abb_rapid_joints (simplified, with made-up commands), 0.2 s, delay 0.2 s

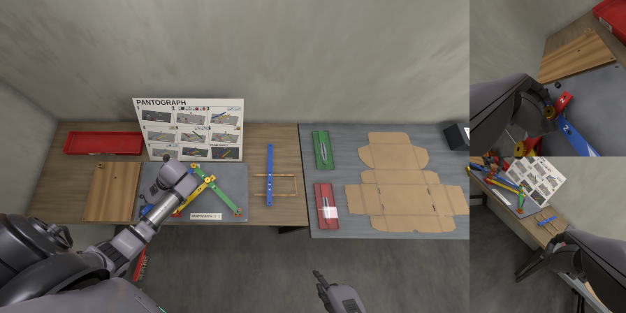R joints -38 27 131 41 -57 -34, 251 -269 166, 0 0 -100, 70 71 0, 0, tips 33 78 95, 26 110 121, 5 40 64, -11 37 59, -27 36 54. L joints -15 7 90 -10 -107 150, 193 395 49, 0 -1 -100, 87 -49 0, 30, tips 15 -24 124, 23 -70 125, 5 -69 125, -12 -41 60, -27 -39 55. Torso joints 623. Base. Head 35 68. Camera 207 33 939, 31 22 -93, 57 -82 0
T_ROB_R: MoveAbsJ [-38.4,27.3,130.9,40.7,-57.1,-33.8], v10, fine, tool0;
T_ROB_R: g_MoveTo 0.0;
T_ROB_R: Set_thumb [33.2,78.0,95.0];
T_ROB_R: Set_index [26.5,110.3,121.2];
T_ROB_R: Set_middle [5.0,39.8,64.1];
T_ROB_R: Set_ring [-11.2,37.0,58.7];
T_ROB_R: Set_little [-26.8,36.2,54.4];
T_ROB_L: MoveAbsJ [-14.8,7.5,89.6,-10.3,-107.2,150.0], v10, fine, tool0;
T_ROB_L: g_MoveTo 30.1;
T_ROB_L: Set_thumb [14.8,-24.3,124.1];
T_ROB_L: Set_index [22.5,-69.9,125.1];
T_ROB_L: Set_middle [5.0,-68.9,124.7];
T_ROB_L: Set_ring [-11.6,-41.4,59.9];
T_ROB_L: Set_little [-27.4,-38.9,54.6];
Set_torso [622.7];
Set_base [0.0,0.0,0.0];
Set_head [35.0,67.9];

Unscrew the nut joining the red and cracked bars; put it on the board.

T_ROB_R: MoveAbsJ [-38.4,27.2,130.9,40.7,-57.2,-33.9], v10, fine, tool0;
T_ROB_R: Set_thumb [32.9,78.1,94.4];
T_ROB_R: Set_index [26.3,110.4,121.2];
T_ROB_R: Set_middle [5.0,40.0,64.7];
T_ROB_R: Set_ring [-11.1,37.1,58.6];
T_ROB_R: Set_little [-26.6,36.2,54.4];
T_ROB_L: MoveAbsJ [-27.9,3.0,95.4,-34.5,-77.6,111.1], v500, fine, tool0;
T_ROB_L: g_MoveTo 28.2;
T_ROB_L: Set_thumb [15.3,-24.8,124.5];
T_ROB_L: Set_index [22.4,-68.6,125.2];
T_ROB_L: Set_middle [5.0,-68.1,125.2];
T_ROB_L: Set_ring [-11.6,-40.3,65.0];
T_ROB_L: Set_little [-27.4,-37.9,58.7];
